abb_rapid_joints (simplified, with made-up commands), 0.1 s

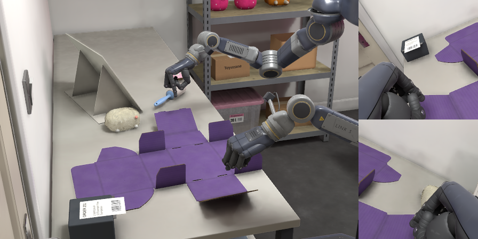R joints 56 54 -56 85 56 -64 9, 611 -285 134, 18 28 -94, 98 5 20, 0, tips 21 43 80, 18 44 123, 6 43 74, -10 40 66, -23 39 59. L joints 70 55 -75 107 42 -63 40, 548 266 133, 24 -23 -94, -97 -16 -20, 0, tips 21 -44 90, 17 -57 127, 6 -43 80, -10 -39 69, -22 -38 60. Torso joints 557. Base. Camera 873 1368 792, -15 -90 -41, -98 18 -3
T_ROB_R: MoveAbsJ [56.1,53.8,-55.8,85.1,56.3,-63.7,8.6], v10, fine, tool0;
T_ROB_R: g_MoveTo 0.0;
T_ROB_R: Set_thumb [20.6,43.4,80.5];
T_ROB_R: Set_index [18.0,44.0,123.1];
T_ROB_R: Set_middle [6.3,43.3,74.4];
T_ROB_R: Set_ring [-9.8,40.4,66.3];
T_ROB_R: Set_little [-22.5,39.1,59.5];
T_ROB_L: MoveAbsJ [69.8,55.2,-74.8,106.6,41.7,-63.4,39.8], v10, fine, tool0;
T_ROB_L: g_MoveTo 0.0;
T_ROB_L: Set_thumb [20.6,-44.1,89.9];
T_ROB_L: Set_index [16.5,-57.3,127.1];
T_ROB_L: Set_middle [6.1,-43.2,80.5];
T_ROB_L: Set_ring [-10.0,-38.9,69.1];
T_ROB_L: Set_little [-22.1,-38.3,60.3];
Set_torso [557.4];
Set_base [0.0,0.0,0.0];

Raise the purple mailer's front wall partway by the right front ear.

T_ROB_R: Set_thumb [20.7,44.2,80.2];
T_ROB_R: Set_index [17.8,45.3,123.2];
T_ROB_R: Set_ring [-9.7,40.4,66.2];
T_ROB_R: Set_little [-22.5,39.1,59.4];
T_ROB_L: g_MoveTo 68.9;
T_ROB_L: Set_thumb [15.5,3.7,124.6];
T_ROB_L: Set_index [19.6,-99.9,126.1];
T_ROB_L: Set_middle [3.9,-92.0,124.7];
T_ROB_L: Set_ring [-12.1,-79.8,120.3];
T_ROB_L: Set_little [-25.0,-64.5,104.2];
Set_base [-0.1,0.0,0.0];
